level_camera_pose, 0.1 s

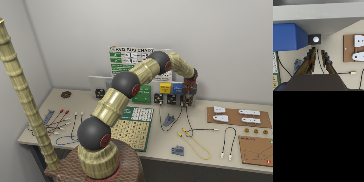R 279 1176 1290, 3 99 16, 98 0 -18, 21. Base. Camera 1264, -3 63 77, 100 5 0
R570794573503599516598500482021 B500500500

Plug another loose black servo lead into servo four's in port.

R572792566505599516596500472021
